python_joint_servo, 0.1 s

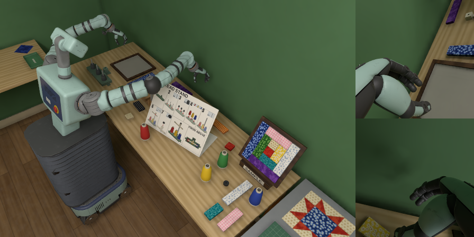R joints 107 59 -92 52 -123 78 -147, 727 -386 217, 0 0 -100, 82 -57 0, 50, tips 13 8 105, 20 71 105, 5 70 105. L joints 77 73 -44 84 116 -81 17, 623 298 217, 0 0 -100, -82 57 0, 27, tips 13 -20 105, 20 -59 106, 5 -59 105. Torso joints 176. Base. Camera -304 -1257 1287, 48 50 -72, 72 -69 1
right.servo_j([1.866, 1.033, -1.606, 0.904, -2.155, 1.363, -2.559])
right.gripper.move(0.050)
right.move_thumb(0.013, 0.008, 0.105)
right.move_index(0.020, 0.071, 0.105)
right.move_middle(0.005, 0.070, 0.105)
left.servo_j([1.344, 1.271, -0.769, 1.473, 2.019, -1.412, 0.293])
left.gripper.move(0.027)
left.move_thumb(0.013, -0.020, 0.105)
left.move_index(0.020, -0.059, 0.106)
left.move_middle(0.005, -0.059, 0.105)
torso.move(0.176)
base.move(0.000, 0.000, 0.000)

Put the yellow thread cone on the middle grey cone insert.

right.servo_j([1.868, 1.034, -1.607, 0.908, -2.156, 1.365, -2.557])
right.move_thumb(0.012, 0.008, 0.105)
right.move_index(0.020, 0.070, 0.105)
right.move_middle(0.005, 0.071, 0.105)
left.servo_j([1.342, 1.273, -0.768, 1.475, 2.019, -1.411, 0.292])
base.move(-0.001, -0.061, -0.050)
